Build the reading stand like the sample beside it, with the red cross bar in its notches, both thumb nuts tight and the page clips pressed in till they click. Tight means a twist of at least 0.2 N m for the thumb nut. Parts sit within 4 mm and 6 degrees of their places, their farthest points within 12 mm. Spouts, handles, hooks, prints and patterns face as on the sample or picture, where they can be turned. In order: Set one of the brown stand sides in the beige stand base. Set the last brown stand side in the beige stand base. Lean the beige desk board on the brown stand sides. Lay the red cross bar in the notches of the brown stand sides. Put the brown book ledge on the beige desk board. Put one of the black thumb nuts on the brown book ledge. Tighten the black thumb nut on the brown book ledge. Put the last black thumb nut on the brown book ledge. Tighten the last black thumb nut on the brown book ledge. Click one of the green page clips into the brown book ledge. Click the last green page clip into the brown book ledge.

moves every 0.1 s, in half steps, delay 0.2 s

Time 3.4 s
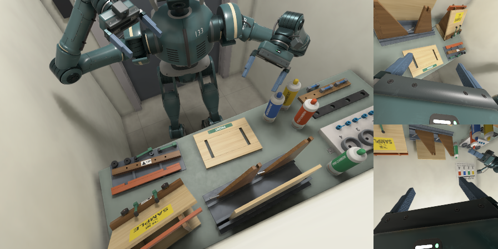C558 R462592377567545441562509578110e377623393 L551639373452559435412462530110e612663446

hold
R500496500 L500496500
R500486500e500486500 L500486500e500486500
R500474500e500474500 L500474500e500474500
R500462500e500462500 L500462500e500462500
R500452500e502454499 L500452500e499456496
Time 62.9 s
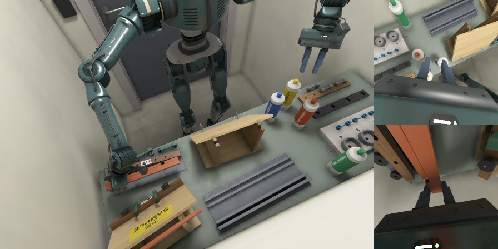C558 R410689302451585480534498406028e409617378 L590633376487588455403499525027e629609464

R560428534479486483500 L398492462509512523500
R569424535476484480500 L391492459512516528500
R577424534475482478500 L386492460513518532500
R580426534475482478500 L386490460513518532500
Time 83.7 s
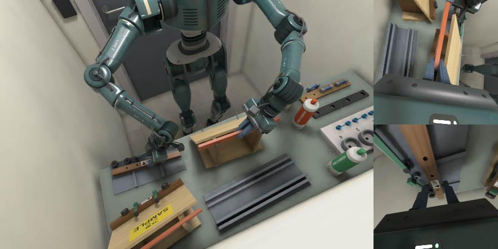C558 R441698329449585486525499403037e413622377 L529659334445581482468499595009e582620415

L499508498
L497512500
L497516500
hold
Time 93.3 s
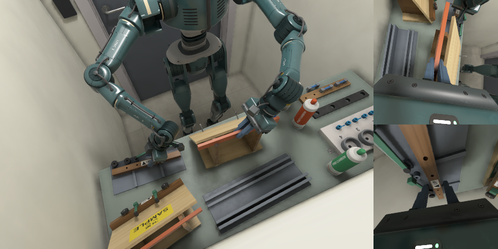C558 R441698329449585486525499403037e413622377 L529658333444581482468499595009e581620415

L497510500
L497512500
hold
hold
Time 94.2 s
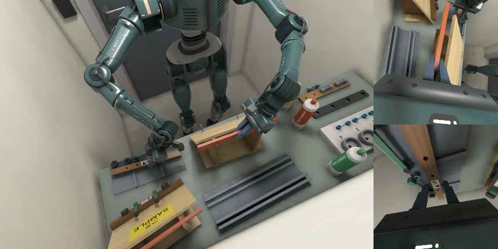C558 R441698329449585486525499403037e413622377 L529659333447581476468507595009e585621417

L501508502511500505500
L500506500516500506500
L499502498515500504500
L500500497
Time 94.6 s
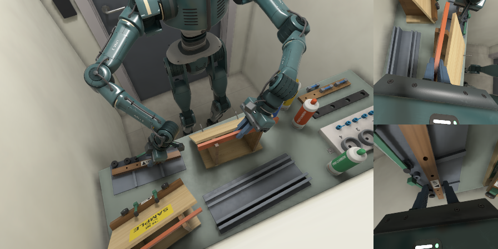C558 R441698329449585486525499403037e413622377 L529660334446581478469505595009e584621416

hold
hold
hold
hold
L500504500
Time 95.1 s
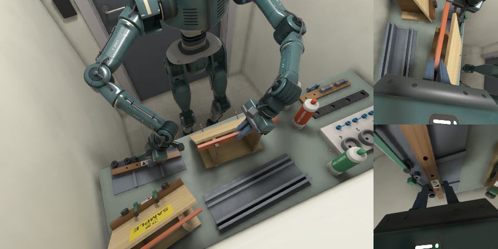C558 R441698329449585486525499403037e413622377 L529660334445581482469499595009e582621415

L500508500
L500512500
L499514498
L499514498
L500512497
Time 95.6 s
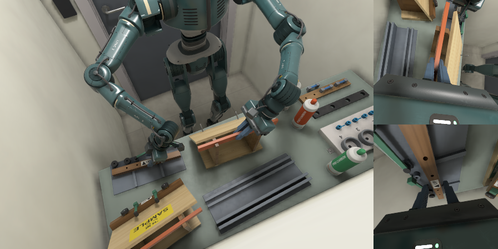C558 R441698329449585486525499403037e413622377 L529662334445581482469499595009e581622415

hold
hold
hold
R494508499500502500500
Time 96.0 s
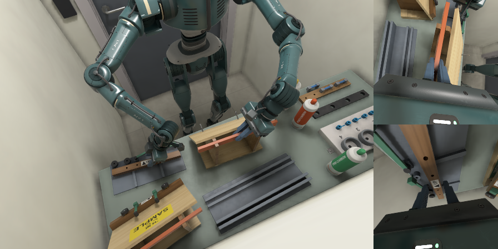C558 R441698329449585486525499403037e413622377 L529664334445581482469500595009e581622415

R489516498 L502502499
R484526494
R482530495
R485526496 L504502499
R490518497
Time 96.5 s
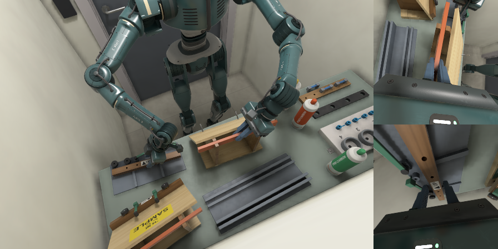C558 R439701328449585486524499403037e413624378 L529664334445581482469500595009e581622415

R496508498
hold
hold
R500500500500500500462
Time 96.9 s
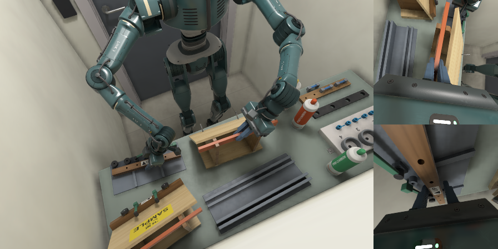C558 R437704328449585486524499403037e413624378 L529664334445581482469500595009e581622416

hold
hold
hold
hold
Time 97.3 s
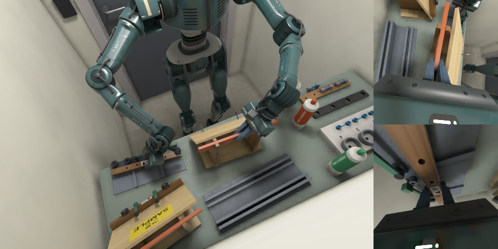C558 R437704328449585486524499403025e413624378 L529664334445581482469500595009e581622416

R499490498
R500476500
R500456500
R502444499
R502450499e490476500
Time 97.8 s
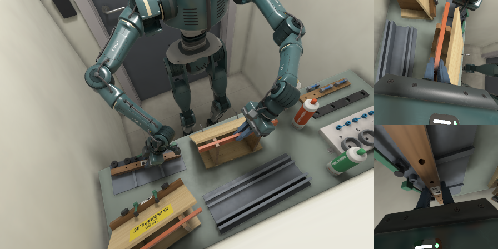C558 R437701328449585486524499403025e411623378 L529664334445581482469500595009e581622416

R500466500e494482499
R500484500501500502500e499490498
hold
hold
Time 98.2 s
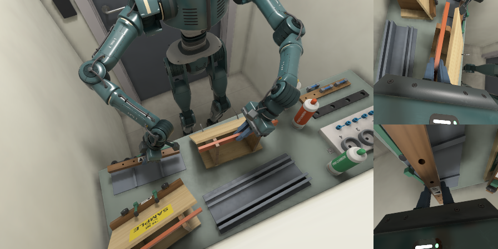C558 R437692328449585486525499403025e409619378 L529664334445581482469500595009e581622416

hold
hold
R499496513
R498492528499502498500
R501490543494506495500
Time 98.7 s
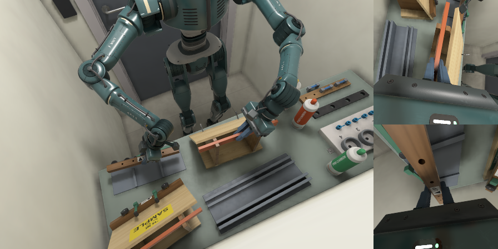C558 R437692328449585486525499403025e409619378 L529664334445581482469500595009e581622416

R507490551488512489500
R511490546482520485500
R512492535480524482500
R514494524478524479500
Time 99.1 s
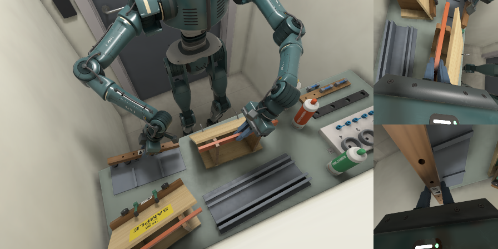C558 R438690337453587484518492402025e402618383 L529664334445581482469500595009e581622416

R516494523478524479500
R516494523480526478500
R518494522482526478500
R517494520482526478500
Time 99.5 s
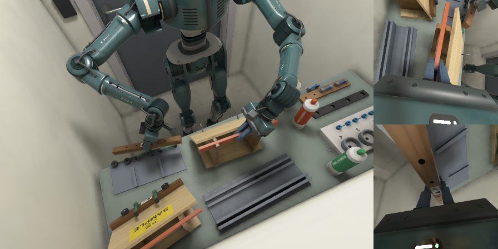C558 R440689342461590479501477403025e398617386 L529664334445581482469500595009e581622416

R519496521482524478500
R519496521483526475500
R521496519484526474500
R521494519487526475500
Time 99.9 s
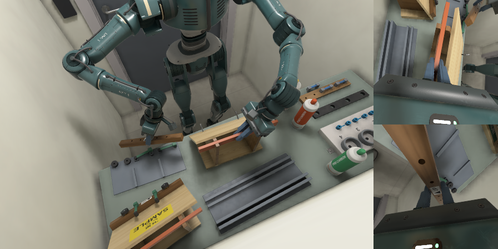C558 R445687348473592473475466409025e392616391 L529664334445581482469500595009e581622416

R524494520487526475500
R524496520487526475500
R523496518487526475500
R524496517490526475500
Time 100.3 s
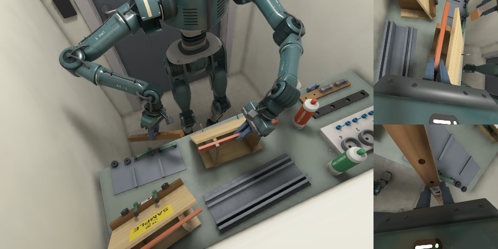C558 R449686352484593468452464420025e389616395 L529664334445581482469500595009e581622416

R524496517492528474500
R524496517492528471500
R525496519492526471500
R526496516493526473500
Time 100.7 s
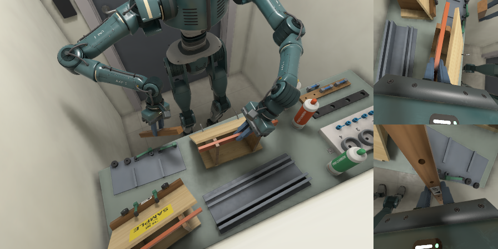C558 R454685356495593463431470434025e387615398 L529664334445581482469500595009e581622416

R526496516495526472500
R529496517497526471500
R529496517497526471500
R528496515499524471500
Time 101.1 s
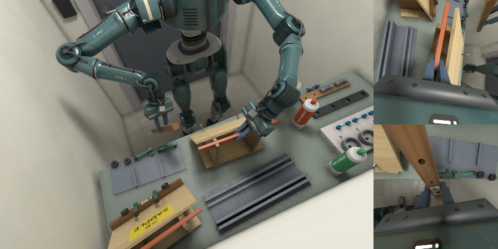C558 R459684359507591459415484450025e385615400 L529664334445581482469500595009e581622416

R526496516499524471500
R528496515499526471500
R529498514501526470500
R529498514503524469500
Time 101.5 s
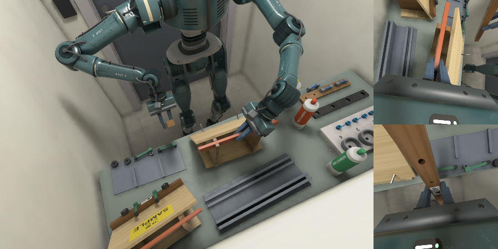C558 R465684363518588456406502466025e384615401 L529664334445581482469500595009e581622416

R529496514503524469500
R529496514503522469500
R530498515504522468500
R529498514507522468500e500500500
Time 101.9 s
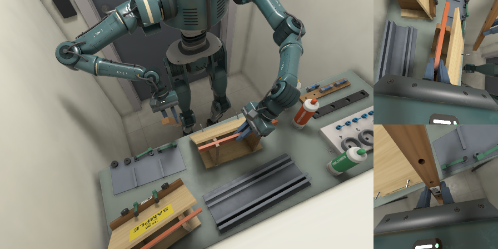C558 R471683366529584454404524484025e384616402 L529664334445581482469500595009e581622416

R531498513507522468500
R530496511507522468500
R529498514509522467500
R531496513509520467500
